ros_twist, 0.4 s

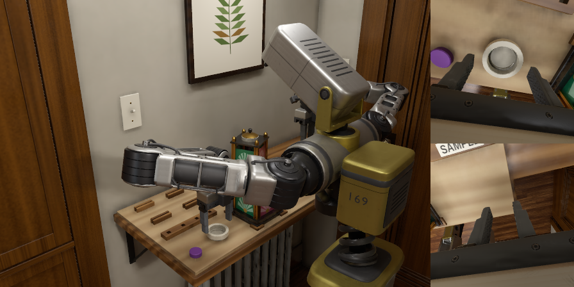R 320 -330 183, 0 1 -100, -5 -100 -1, 33. L 313 157 61, 0 0 -100, -6 -100 0, 84. Base. Camera -369 841 702, 66 -66 -37, -71 -70 -2

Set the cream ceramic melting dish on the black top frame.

right_twist: {linear: {x: 0.000, y: 0.000, z: 0.000}, angular: {x: 0.00, y: 0.00, z: 0.00}}
right_gripper: {position: 0.033}
left_twist: {linear: {x: 0.000, y: -0.003, z: -0.033}, angular: {x: 0.00, y: 0.00, z: 0.02}}
left_gripper: {position: 0.084}
cmd_vel: {linear: {x: 0.000, y: 0.000}, angular: {z: 0.000}}
